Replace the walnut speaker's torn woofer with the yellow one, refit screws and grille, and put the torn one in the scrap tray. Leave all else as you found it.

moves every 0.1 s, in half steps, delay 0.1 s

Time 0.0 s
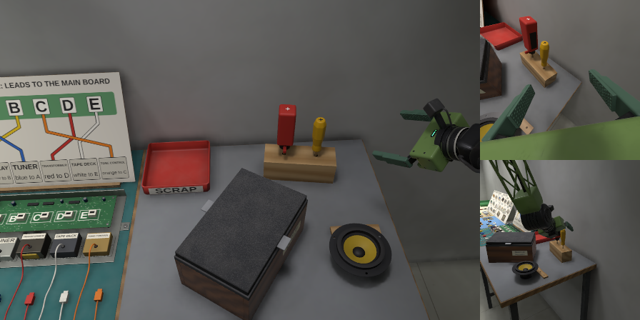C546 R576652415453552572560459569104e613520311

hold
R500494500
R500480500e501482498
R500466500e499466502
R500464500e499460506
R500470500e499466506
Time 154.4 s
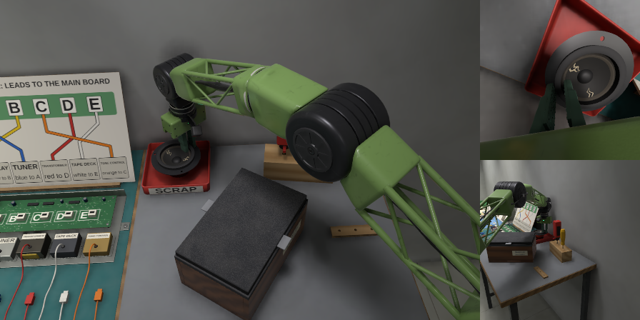C546 R456700450500600500429499430016e533608369

R503446496499500498521
R515420485500500500500
R526414472500500500540
R538412461500500500538
R540418457498500501540
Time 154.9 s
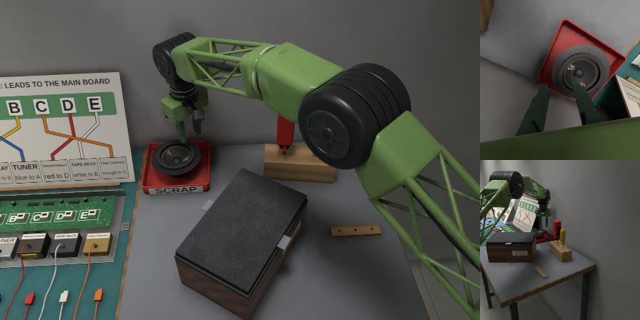C546 R460682446500600500429500430047e536596365

R542418456498500501537
R541422459499500498536
R533436465
R523456476
R513478486
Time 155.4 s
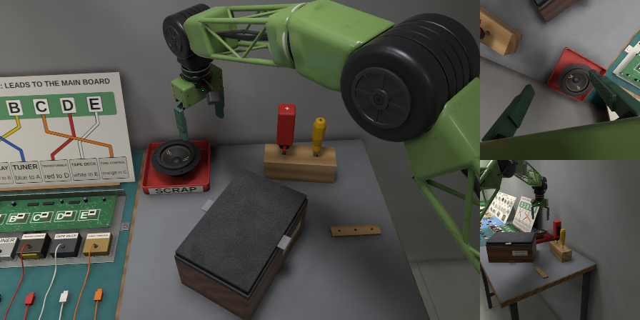C546 R470662435500600499429499430104e546572354

hold
hold
hold
hold
hold
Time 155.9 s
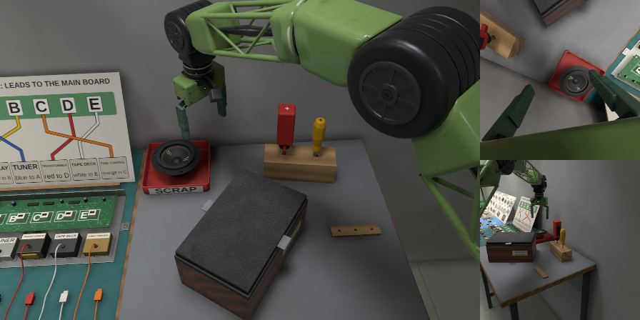C546 R471660434500600499429499430104e548569352

hold
hold
hold
hold
hold
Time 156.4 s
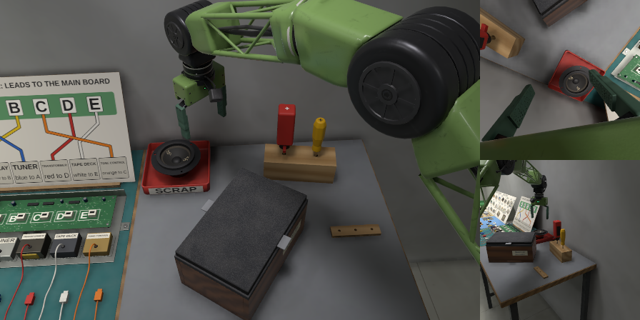C546 R471660434500600499429499430104e548569352

done
